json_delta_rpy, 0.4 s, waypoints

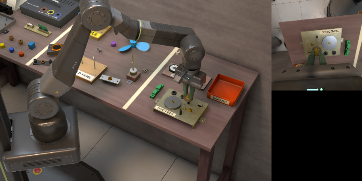R 617 -54 96, 0 0 -100, -75 66 0, 14. Base. Camera 251 -1252 1341, 9 71 -70, 99 -15 -2

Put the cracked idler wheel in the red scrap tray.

{"arm": {"position": {"x": 143.6, "y": 64.6, "z": -9.7}, "grip": 0.00}}
